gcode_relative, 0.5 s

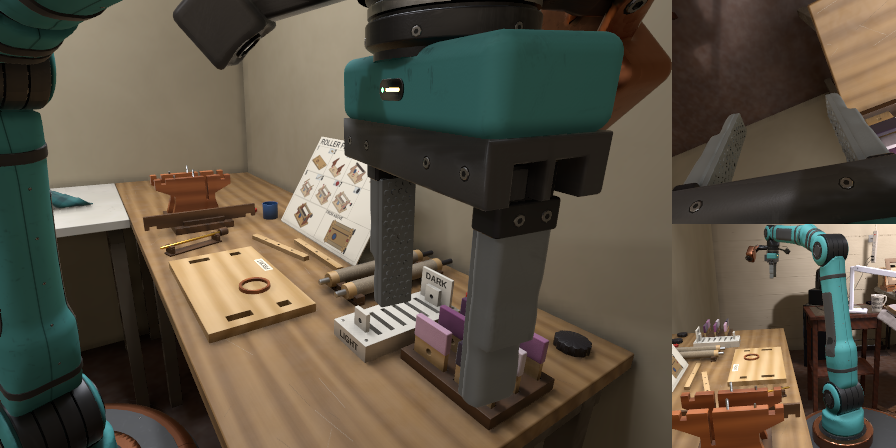R 466 -513 284, 5 1 -100, -5 100 0, 70. Camera 371 -659 386, 28 91 -31, 96 -29 2

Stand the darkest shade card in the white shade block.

G91 G1 X69.8 Y77.0 Z-49.9 A0.3 B-5.2 C4.7 S70.0
